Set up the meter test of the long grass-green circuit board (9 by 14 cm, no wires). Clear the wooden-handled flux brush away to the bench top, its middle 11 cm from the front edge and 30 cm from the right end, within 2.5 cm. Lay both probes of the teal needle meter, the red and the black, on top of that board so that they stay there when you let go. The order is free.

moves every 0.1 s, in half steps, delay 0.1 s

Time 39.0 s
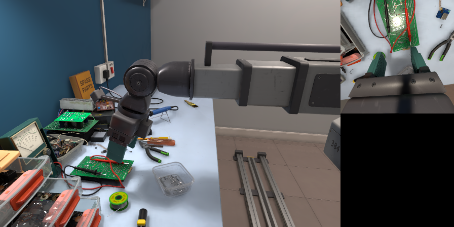C521 R474575374470595508527500596060e514529367

hold
hold
hold
hold
hold
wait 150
done
